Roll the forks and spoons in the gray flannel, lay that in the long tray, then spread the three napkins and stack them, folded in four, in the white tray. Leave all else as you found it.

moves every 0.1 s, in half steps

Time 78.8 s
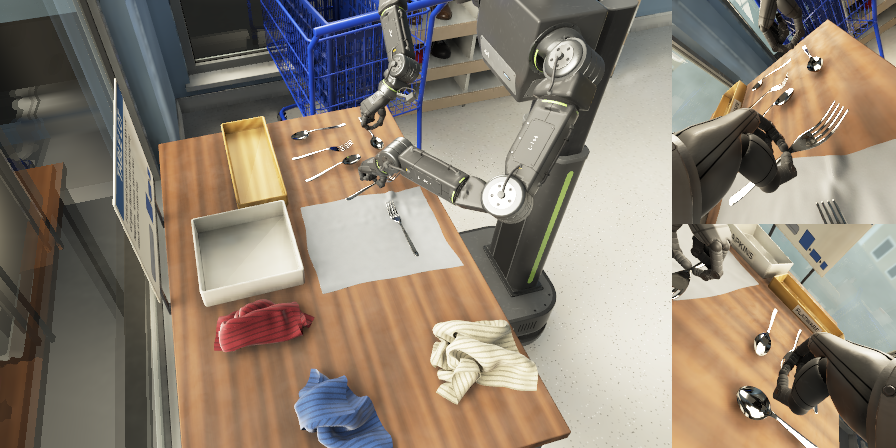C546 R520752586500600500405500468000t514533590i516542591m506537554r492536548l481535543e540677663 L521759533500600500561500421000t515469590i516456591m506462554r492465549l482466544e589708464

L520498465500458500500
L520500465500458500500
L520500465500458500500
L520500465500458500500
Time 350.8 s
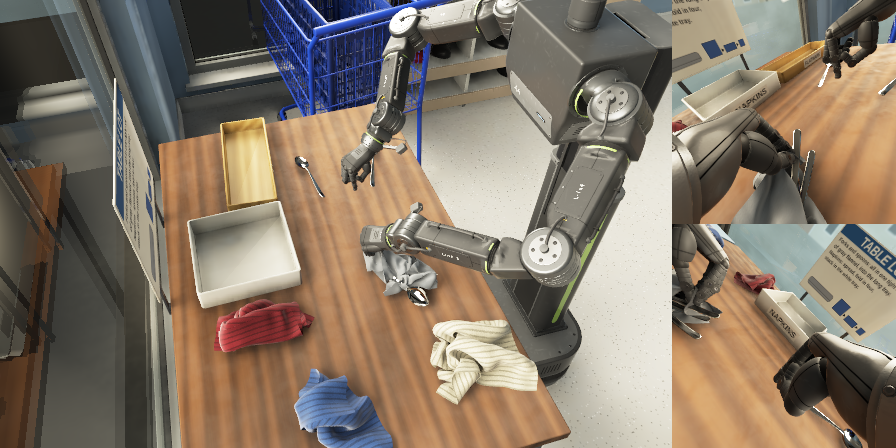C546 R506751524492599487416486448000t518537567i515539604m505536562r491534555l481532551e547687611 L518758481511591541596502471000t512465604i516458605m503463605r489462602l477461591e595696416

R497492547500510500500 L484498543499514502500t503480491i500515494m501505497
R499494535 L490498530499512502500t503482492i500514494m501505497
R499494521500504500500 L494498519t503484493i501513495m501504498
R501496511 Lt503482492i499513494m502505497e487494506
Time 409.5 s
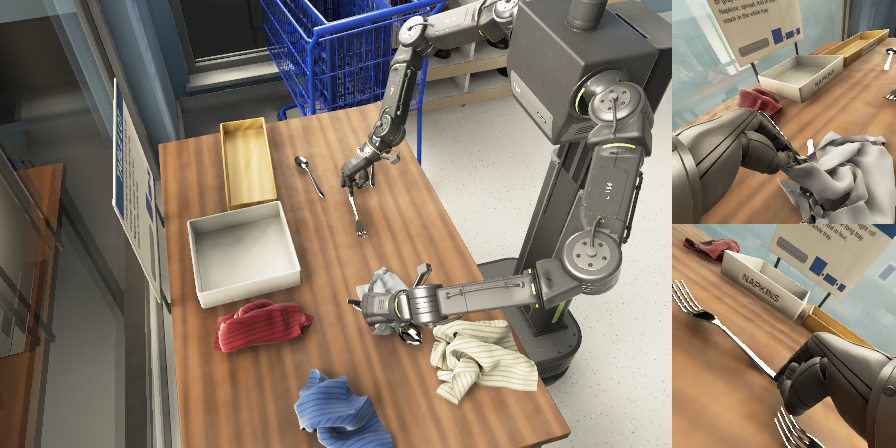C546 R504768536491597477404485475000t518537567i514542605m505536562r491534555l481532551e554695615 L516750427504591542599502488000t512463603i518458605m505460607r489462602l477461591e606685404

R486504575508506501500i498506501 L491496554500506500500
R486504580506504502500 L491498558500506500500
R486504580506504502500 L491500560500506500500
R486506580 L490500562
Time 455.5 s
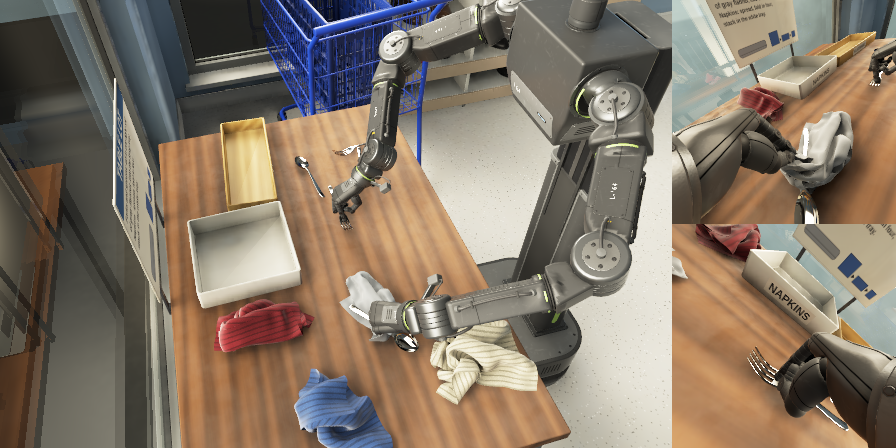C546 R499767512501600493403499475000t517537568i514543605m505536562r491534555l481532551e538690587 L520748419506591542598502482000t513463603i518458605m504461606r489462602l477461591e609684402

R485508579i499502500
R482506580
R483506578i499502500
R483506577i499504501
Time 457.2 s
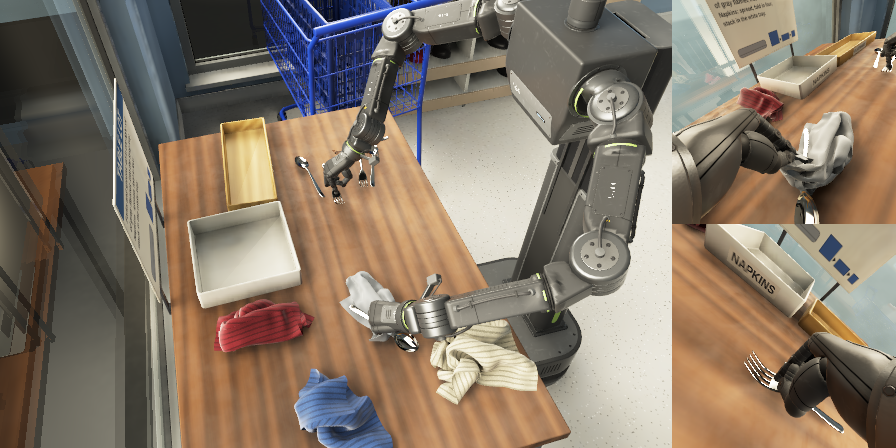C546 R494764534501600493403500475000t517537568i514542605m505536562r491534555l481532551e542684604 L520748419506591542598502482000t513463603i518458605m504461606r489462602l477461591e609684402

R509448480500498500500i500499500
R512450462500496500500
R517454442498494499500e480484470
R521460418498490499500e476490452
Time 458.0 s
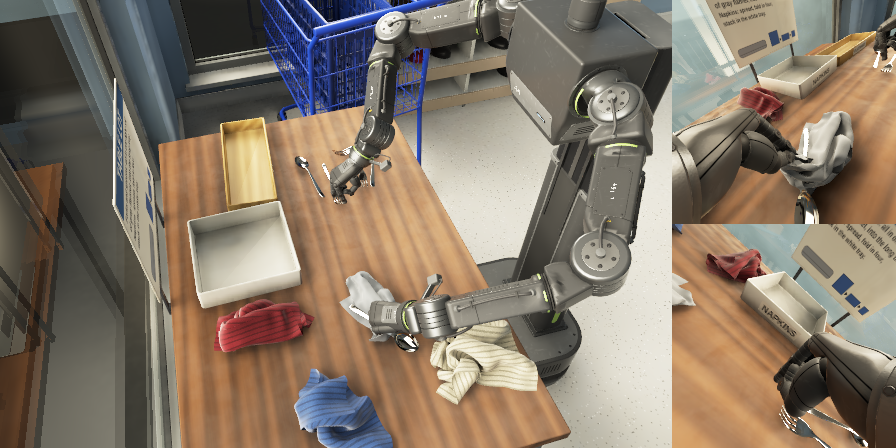C546 R499751509503600492406500466000t517537568i514540605m505536562r491534555l481532551e536680592 L520748419506591542598502482000t513463603i518458605m504461606r489462602l477461591e610684402

R531470386498488499500
R530474396500488500500e488498414
R526476408499490502500e492496422
R519480430499492502500
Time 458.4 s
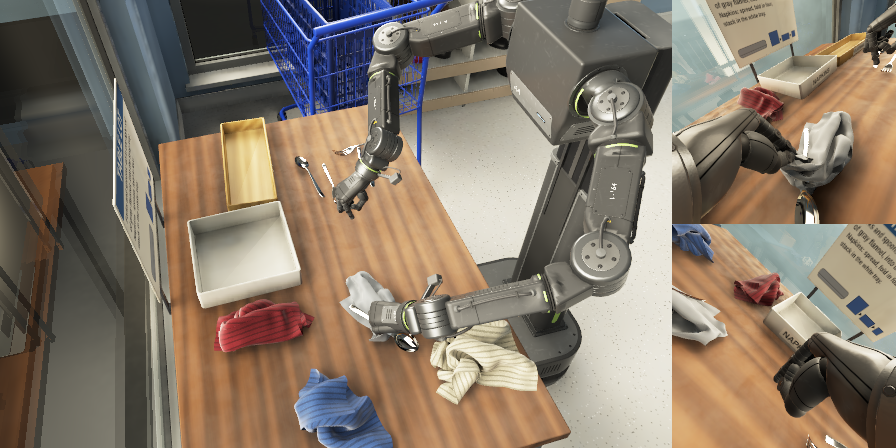C546 R504747491503600493408500460000t517537568i514540605m505536562r491534555l481532551e533680578 L520748419506591542598502482000t513463603i518458605m504461606r489462602l477461591e610684402

R514484452497494501500
R508490475
hold
hold
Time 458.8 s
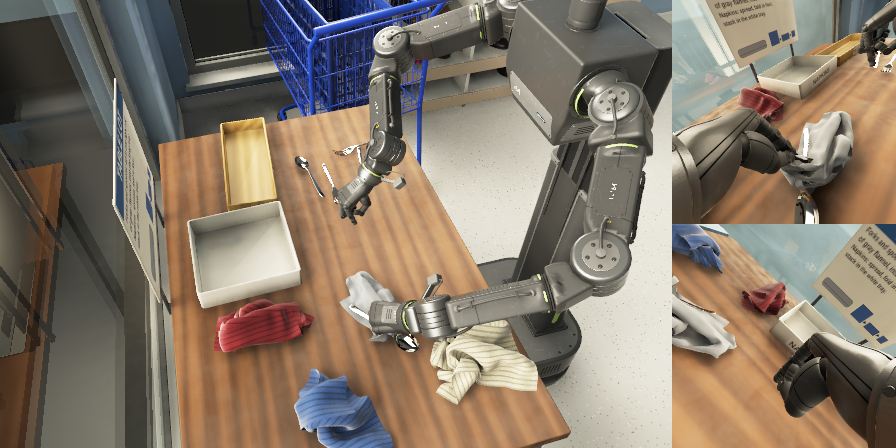C546 R505745486503600492409499458000t517537568i514540605m505536562r491534555l481532551e533680573 L520748419506591542598502482000t513463603i518458605m504461606r489462602l477461591e610684402

hold
Ri500501500
Rt500500506i499508502m500500503r500500501
Rt499493524i499520504m499504518r500498511l501499504
Rt497473536i501536503m498522536r499509533l500501521
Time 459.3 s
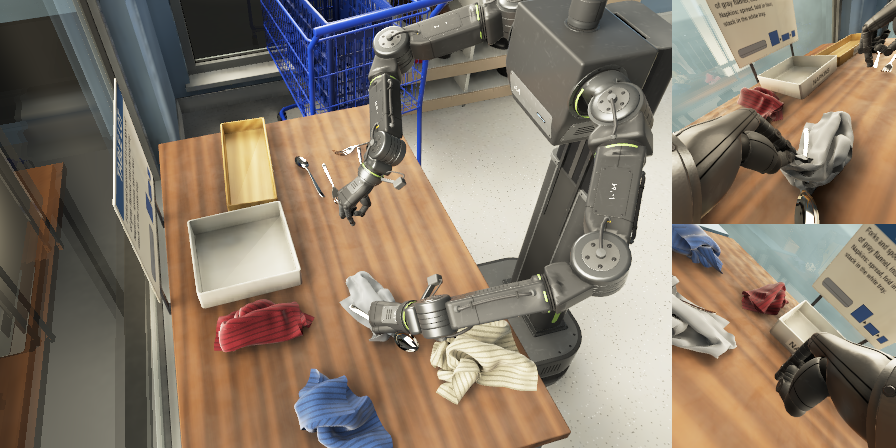C546 R505745486503600492409499458000t517536576i514548607m505536568r491533558l481532551e533680573 L520748419506591542598502482000t513463603i518458605m504461606r489462602l477461591e610684402

Rt496457529i502539498m498541537r498539545l497521538
Rt497462513i503525497m499548523r498554534l494550532
Rt498476500i503513497r499546513l495551515
Rt499489498i502508498l498535497
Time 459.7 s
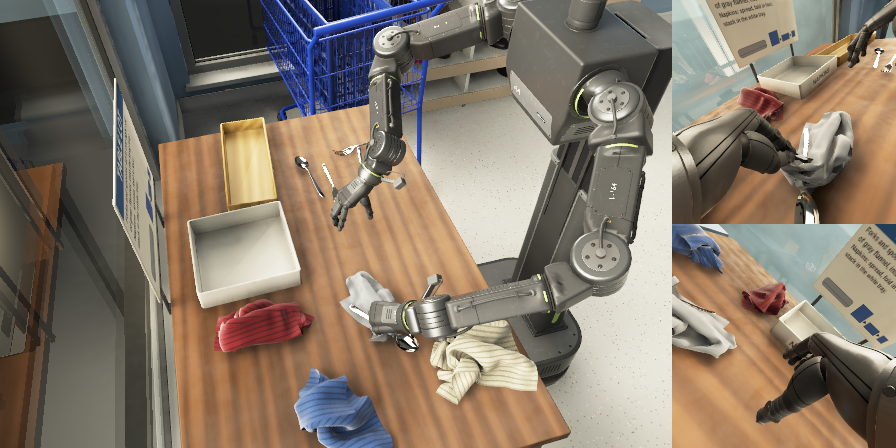C546 R505745486503600492409499458076t513494605i516582606m503584605r489581604l476573591e533680573 L520748419506591542598502482000t513463603i518458605m504461606r489462602l477461591e610684402

Rm500506500r500509498l501512496
Rl501506497
hold
R502500501t500506502i500498501m500499500r500499500l500499501
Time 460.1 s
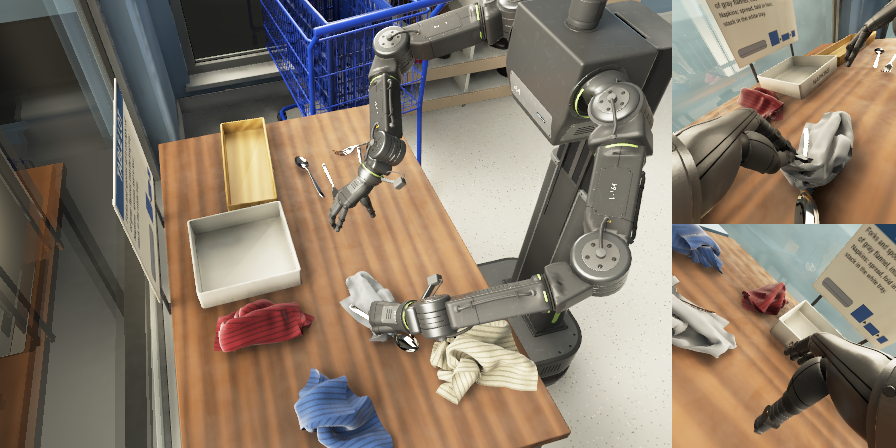C546 R505745486503600492409499458081t512489603i517588605m503590605r489590602l477587586e533680573 L520748419506591542598502482000t513463603i518458605m504461606r489462602l477461591e610684402

R502502494t500508502i500495501m500495500r500495500l500496502
R501506484502502501500t500507501l500497502
R500514466504504501500i500496500m500495500r500495500l500498501
R500524448505506504500t500499500i501500500m501500500r500497500l500498501
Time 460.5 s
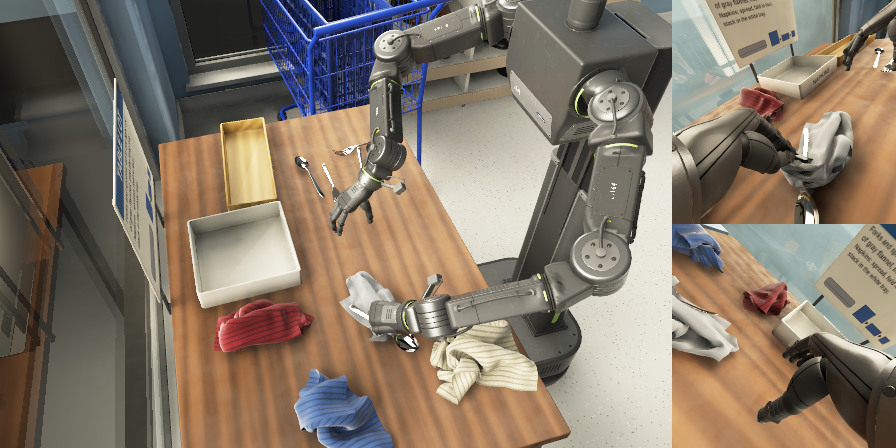C546 R505747483503600493409500460073t512497605i517582606m503584605r489584602l477583588e533681569 L520748419506591542598502482000t513463603i518458605m504461606r489462602l477461591e610684402

R502530431505508504500t500509501i500495501m500497500
R502534423505508504500t500499500i500501500m500501500e526520397
R503534419507508504500t500509501i500496501m500497500
R503534421506508506500t501516500i500492501m500495500
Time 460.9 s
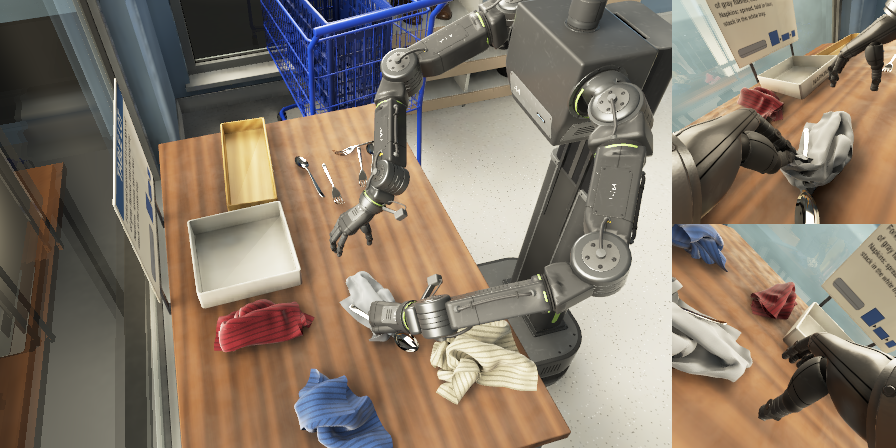C546 R504753470501600497407500464066t512502606i518580606m503583605r489583602l477582589e537684554 L520748419506591542598502482000t513463603i518458605m504461606r489462602l477461591e610684402

R502534429504506506500t501523500i500488501m500493500e553538402
R502534442503506505500t501515499i500492500e557542418
R502534463503504503500t499483498i500508498m500503500e552542439
R504534480m500504500e542534457
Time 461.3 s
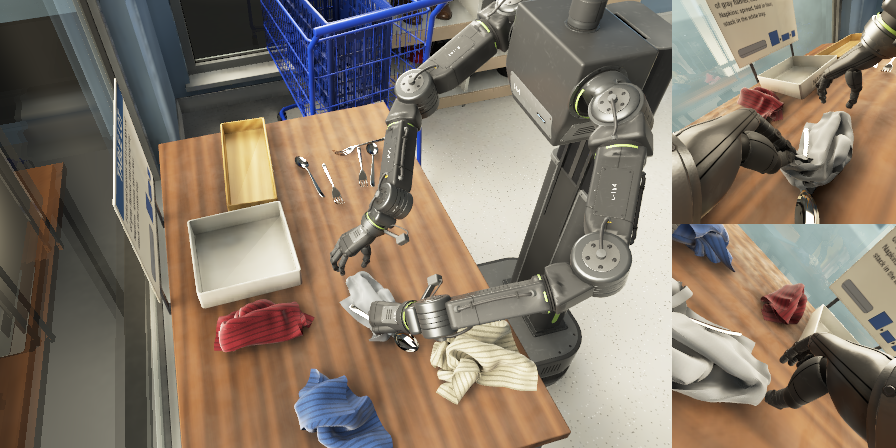C546 R504759460499600500406499467055t513510606i518575606m503580606r489583602l477582589e545690539 L520748419506591542598502482000t513463603i518458605m504461606r489462602l477461591e610684402

R502534492e535530471
R503534497e531526476
R505534497e530524478
R504532499e528520478
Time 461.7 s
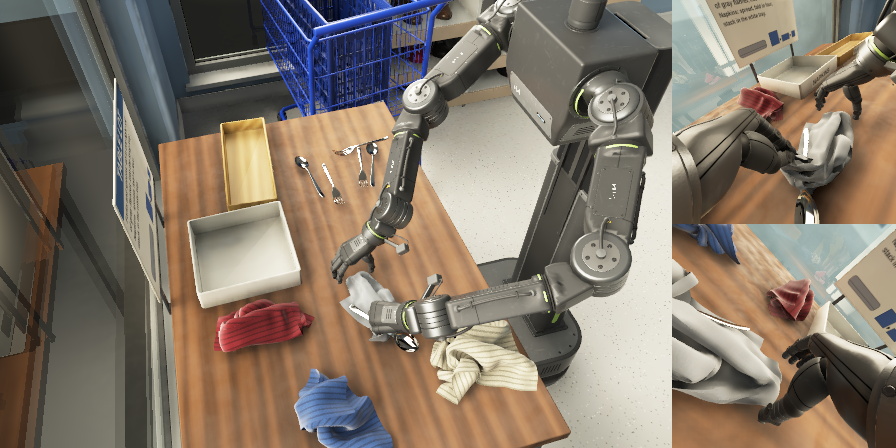C546 R505765459499600500406499467071t512497604i518581605m503581605r489583602l477582589e550694536 L520748419506591542598502482000t513463603i518458605m504461606r489462602l477461591e610684402

R504526499
R502520501
R502510501
hold
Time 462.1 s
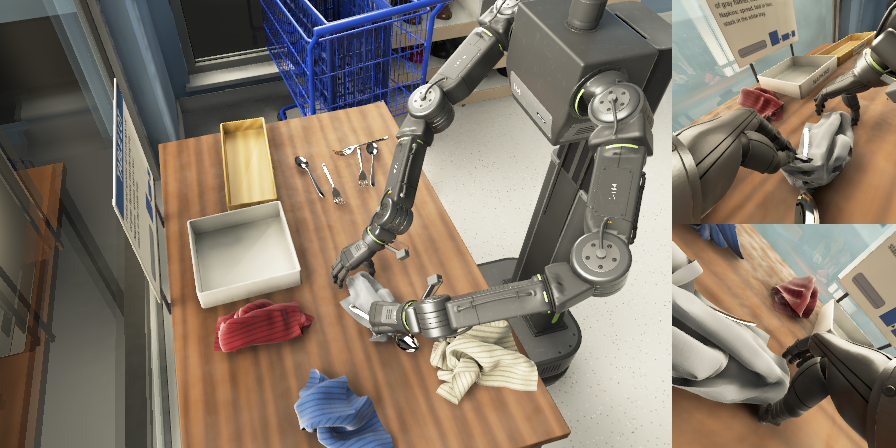C546 R505768459499600500406499467071t512497604i518581605m503581605r489583602l477582589e553696533 L520748419506591542598502482000t513463603i518458605m504461606r489462602l477461591e610684402

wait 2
Rt501504500i500497500m500498500r500498500l500501500
Rt501507500i500494500m500495500r500495500l500499501
Rr500495500l500498501
Rt500507500i500494500m500495500r500495500l500496502
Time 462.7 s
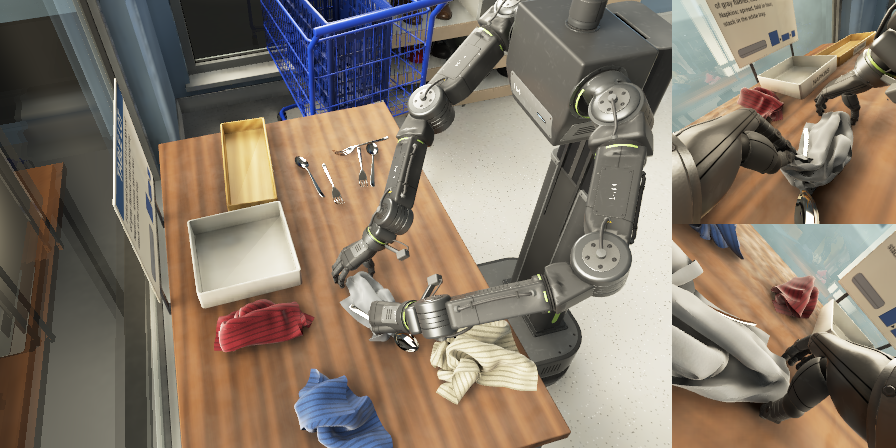C546 R505768459499600500406499467062t513502604i518575605m503578605r489578602l477581589e553696533 L520748419506591542598502482000t513463603i518458605m504461606r489462602l477461591e610684402

Rt500507500i500494500m500495500r500495500
Rt500507500i500494500m500495500r500495500l500496502
Rt500507500i500494500m500495500r500495500l500496501
Rt500507500i500495500m500495500r500495500l500496501
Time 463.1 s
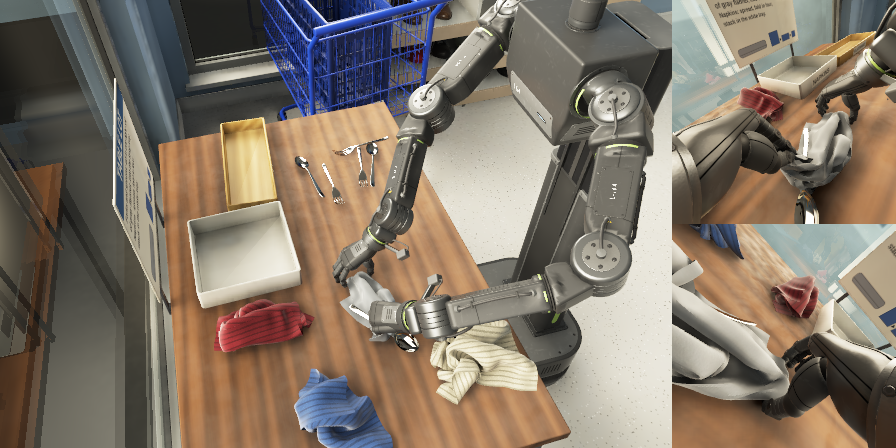C546 R505768459499600500406499467052t513506604i517569605m504573605r489573602l477576591e553696533 L520748419506591542598502482000t513463603i518458605m504461606r489462602l477461591e610684402

Ri500495500m500495500r500495500l500494501
Rt500506500i500495500m500495500r500495500l500494500
Ri500495500m500495500r500495500l500495500
Rt500505500i500495500m500495500r500495500l500496500
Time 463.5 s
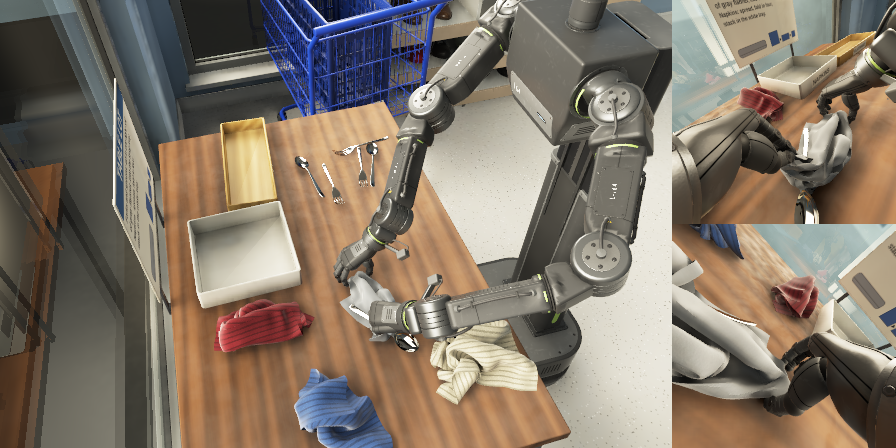C546 R505768459499600500406499467041t512511604i517562605m504566605r489566602l477569592e553696533 L520748419506591542598502482000t513463603i518458605m504461606r489462602l477461591e610684402

Rt500505500i500496500m500495500r500495500l500495500
Ri500495500m500495500r500495500l500495500
Rt500505500i500495500m500495500r500495500l500495500
Ri500495500m500495500r500495500l500495500
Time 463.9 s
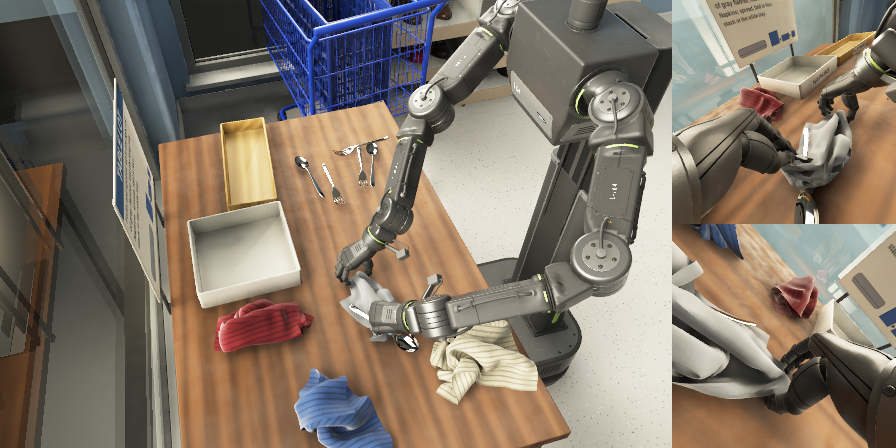C546 R505768459499600500406499467033t512513604i517557605m504560605r489559602l477563592e553696533 L520748419506591542598502482000t513463603i518458605m504461606r489462602l477461591e610684402

Rt500505500i500495500m500495500r500495500l500495500
Rt500505500i500495500m500495500r500495500l500495500
Rt500505500i500495500m500495500r500495500l500495500
Rt500505500i500494500m500495500r500495500l500495500
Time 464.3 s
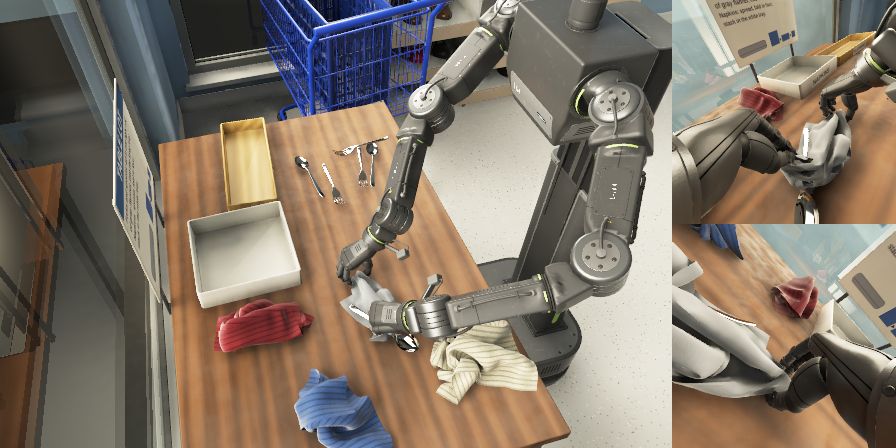C546 R505768458499600500406499467024t512516604i517552606m504554605r489553602l476556592e553696533 L520748419506591542598502482000t513463603i518458605m504461606r489462602l477461591e610684402

Rt500505500i500494500m500495500r500495500l501495500
Rt500506500i500494500m500495500r500495500l501494500
Rt500505500i500493499m500495500r500495500l500495500
Rt500505500i500492499m500495500r500495500l500495500
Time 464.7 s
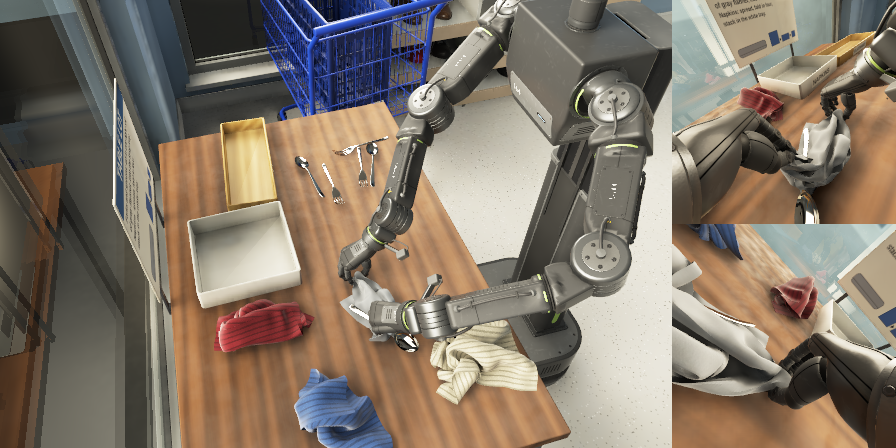C546 R504768458498600500406498467012t512522604i518546606m504548605r489547602l477550592e553696533 L520748419506591542598502482000t513463603i518458605m504461606r489462602l477461591e610684402

Rt500505500i500492498m500495500r500495500l500495500
Rt500505500i500494498m500495500r500495500l500495500
Rt500506500i500495499m500495500r500494500l500494500
Rt500507500m500495500r500495500l500494500
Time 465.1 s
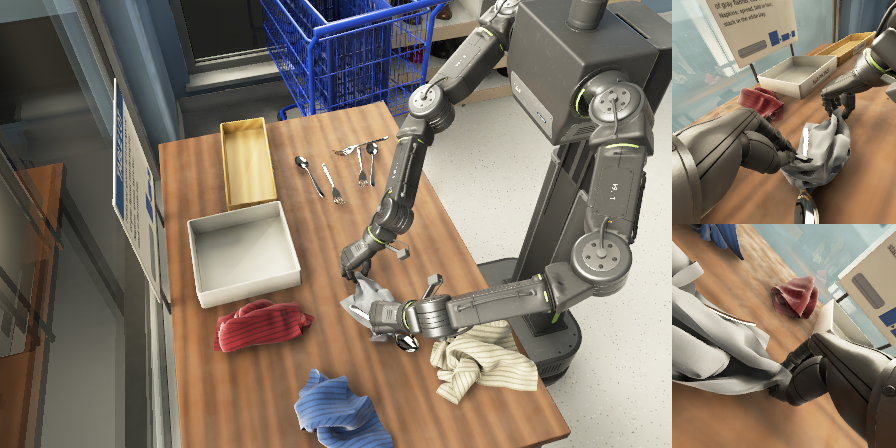C546 R505768458499600500406499467004t512525605i518540604m504542606r489541603l476543592e553696533 L521748419506591542598502482000t513463603i518458605m504461606r489462602l477461591e610684402

Rt501508500m500495500
Rt501510499
Rt501511498
Rt501513498
Rt501515496i499497499m500496498
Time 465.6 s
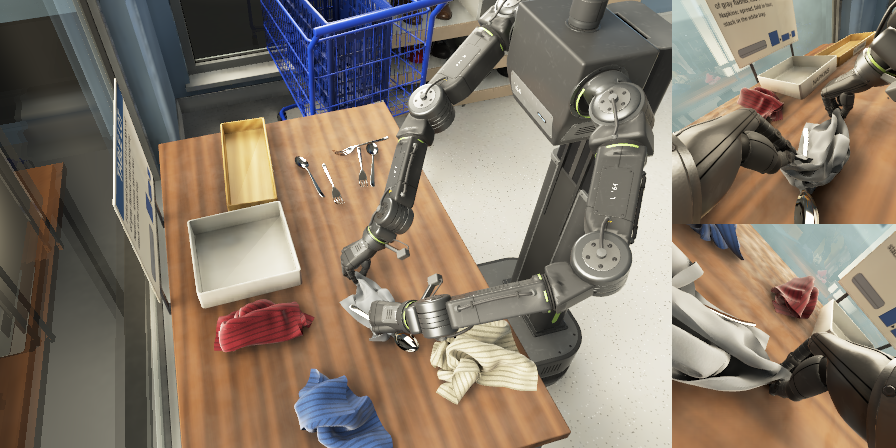C546 R505768458499600500406499467001t512527606i518541605m503540606r489538602l477540592e553696533 L520748419506591542598502482000t513463603i518458605m504461606r489462602l477461591e609684402

Rt503528489i498489496m501493496
Rt505540479i497481490m501489493
Rt506541477i498479489m501488493
hold
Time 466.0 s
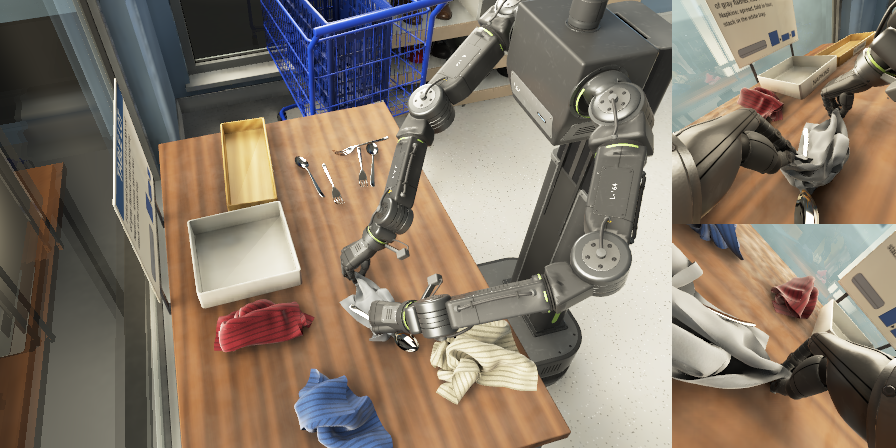C546 R505768459499600500406499467000t512529606i518542605m504540606r489538602l477540592e553696533 L520748419506591542598502482000t513463603i518458605m504461606r489462602l477461591e609684402

hold
hold
R501502509498500499500 L499500508
R499500515496500499500 L496502513
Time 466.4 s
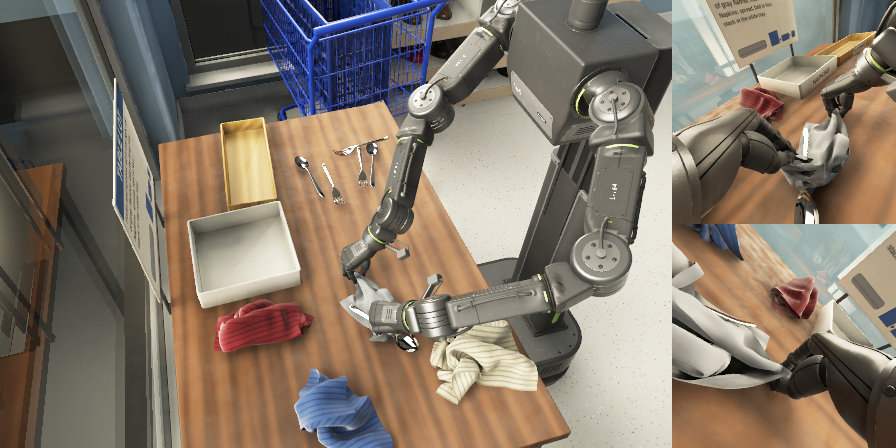C546 R505768459499600499406499466000t513531605i518542606m503540606r489538602l477540592e553696533 L520749419506591542598502482000t513463603i518458605m504461606r489462602l477461591e609684402

R499498523492500498500 L489508526
R496492530489500496500 L484512535e480504510
R496490537487500496500 L481514544
R496486539485500495500 L481514546
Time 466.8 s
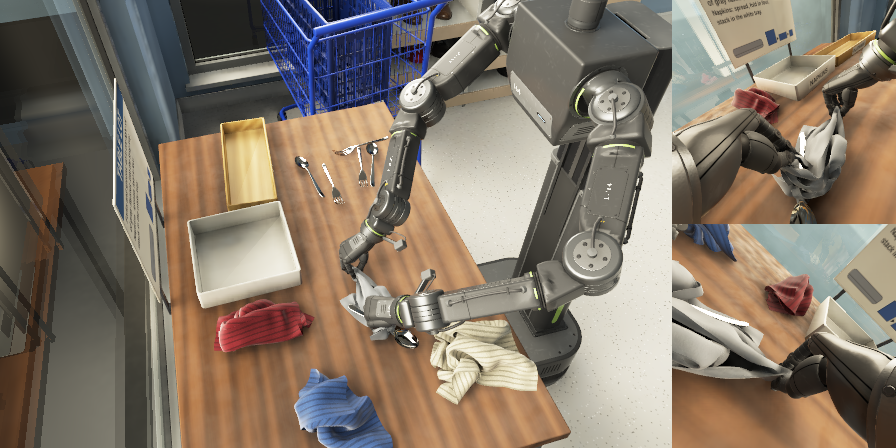C546 R504767463500600493406498467000t513532605i518542606m503539606r489538602l477540592e549697541 L518751425506591542598502482000t513463603i518458605m504461606r489462602l477461591e607685404

R498486539485500495500 L480514548
R498484537484500492500 L480516548
R498484537485500493500 L481516546
R497484535485500493500 L481516544
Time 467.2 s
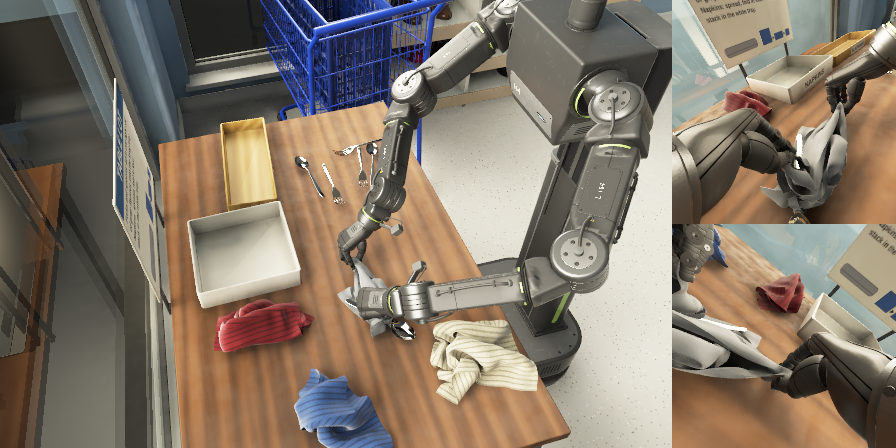C546 R504765468504599485406499467000t513532605i518542606m503539606r489538602l477540592e545699552 L514754432506591542598502482000t513463603i518458605m504461606r489462602l477461591e603687406

R496488530489500496500 L486512535
R499490523491500497500 L489508526
L495504515
hold
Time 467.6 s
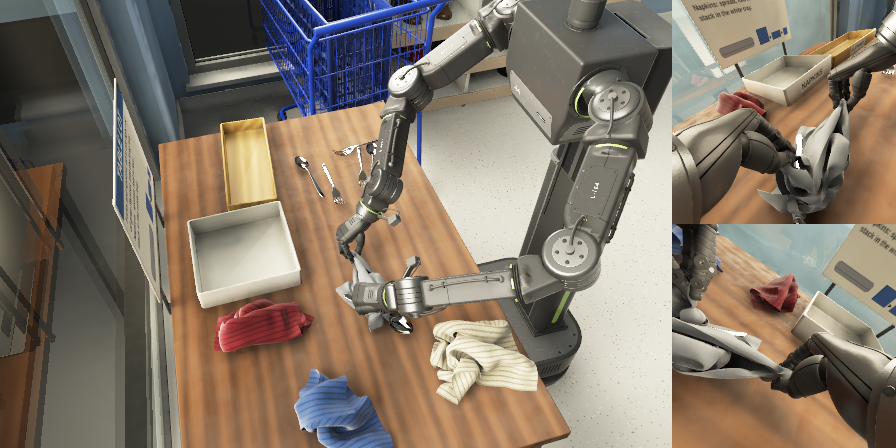C546 R503763471505598480406498467000t513532605i518542606m503539606r489538602l477540592e544699558 L512755436506591542598502482000t513463603i518458605m504461606r489462602l477461591e601688408

hold
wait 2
Lt502491496i499507497m500501498r499496501l498496501
Lt501508500i500492501m499486501r499488501l497484503
Lt500523501i501477501m499473501r500473500l499474501
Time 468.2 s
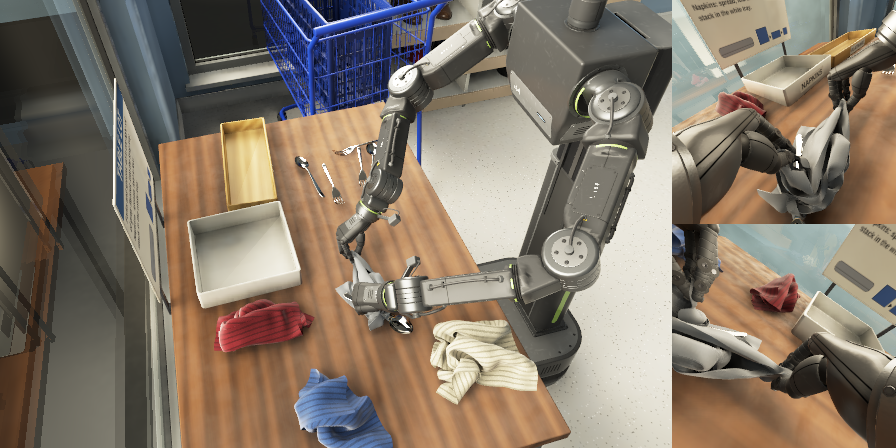C546 R503763471506598480406499467000t513532605i518542606m503539606r489538602l477540592e544699559 L512756436506591542598502482000t512463603i518456606m503458606r489458603l475456593e601688408

Lt500527502i500476500m500476501r500477500l501476500
R501498503 Lt500521501i499482499m501487498r501483499l502484498
Lt500510500m501493498r501492499l502492499
Lt500503500m500496499
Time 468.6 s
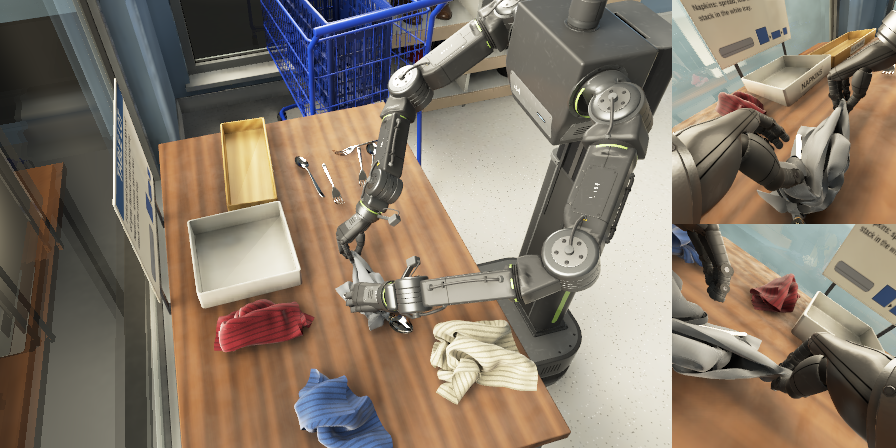C546 R503763471506598480406499467000t513532605i518542606m503539606r489538602l477540592e544699559 L512756436506591542598502482042t513489605i518433606m504435605r489433602l476431592e601688408

hold
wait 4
L503496503
L504492501
L506484496
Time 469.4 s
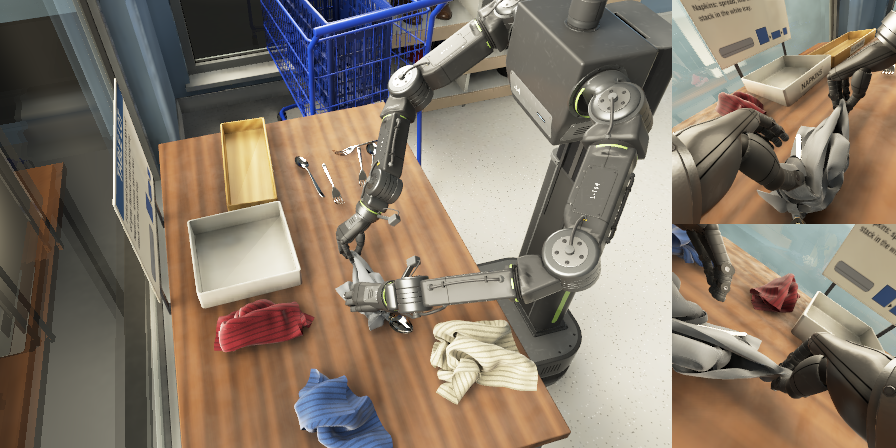C546 R503763471506598480406499467000t513532605i518543606m503539606r489538602l477540592e544699559 L512755436506591542598502482044t513490605i518432605m503432605r490432602l477430592e601688408

L508476490
L509468486
L512462483
L513458481
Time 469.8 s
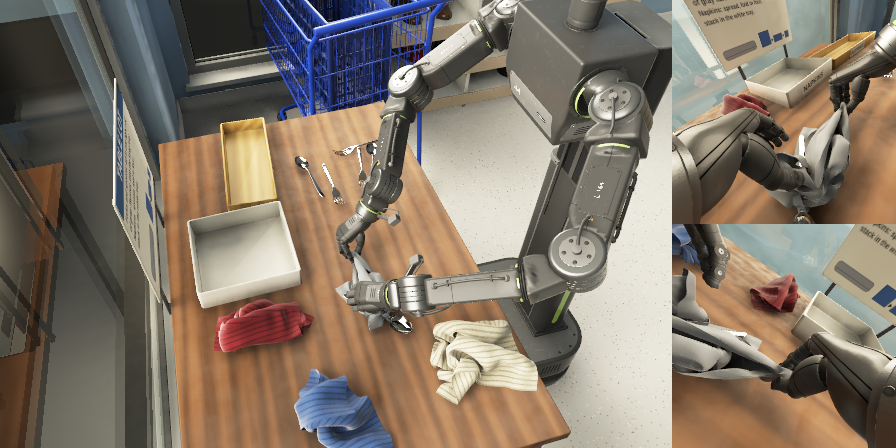C546 R503763471506598480406499467000t513532605i518543606m503539606r489538602l477540592e544699559 L513751434506591542598502482045t513490605i518432605m503432605r490432602l477430592e603686406

L516460478497500501500
L523466476491498501500e522468478
L533474471483496501500
L543484466472494501500
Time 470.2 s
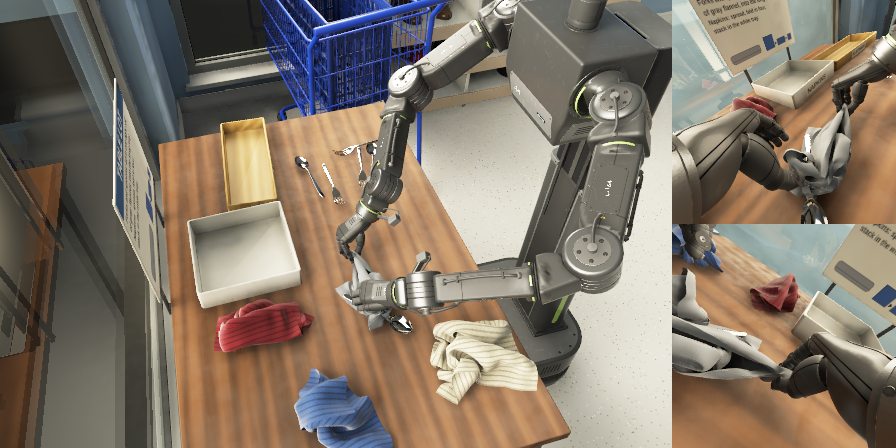C546 R503763471506598480406499467000t513532605i518543606m503539606r489538602l477540592e544699559 L516745429505592538599502483045t513490605i518432605m503432605r490432602l477430592e607681402

L549490459466492501500
L554496459463490503500
L553496461465490503500
L544496468470492503500
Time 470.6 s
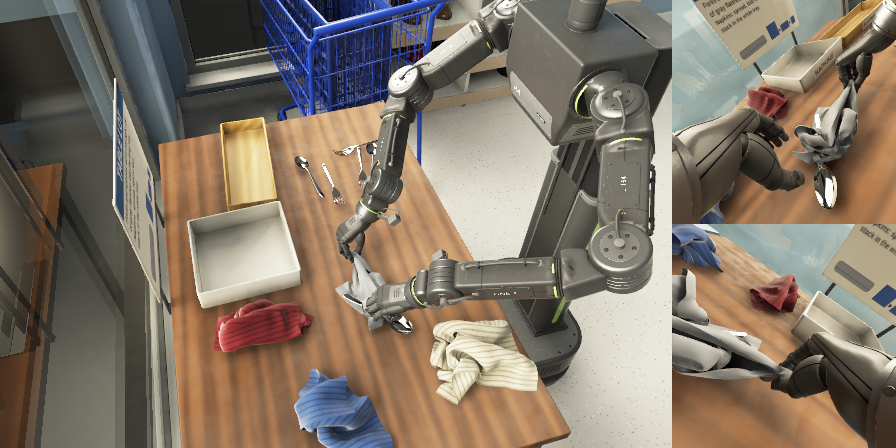C546 R503763471506598480406499467000t513532605i518543606m503539606r489538602l477540592e543699559 L524745421502598519599500488045t513490605i517432605m503432605r490432602l477430592e615674398

L533496477479496501500
L520498485485498501500
hold
L504498499
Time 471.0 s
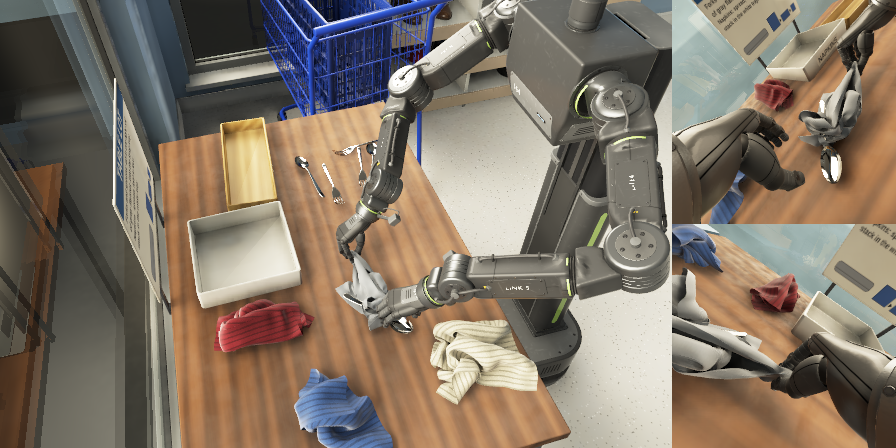C546 R503763472506598480406499467000t513532605i518543606m503539606r489538602l477540592e543699559 L528745417500600509600501490045t513490605i517432605m503432605r490432602l477430592e619673396

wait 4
L503498503
hold
hold
hold
Lt501499500i500498500
